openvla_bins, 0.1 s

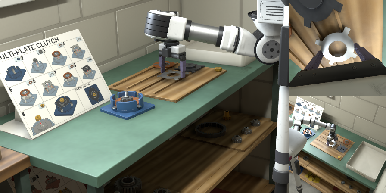R 117 -101 2021, 5 94 35, 71 21 -67, 100. Base. Camera 649, -6 -94 -35

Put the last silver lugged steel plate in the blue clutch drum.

124 121 120 128 125 127 209 128 128 128
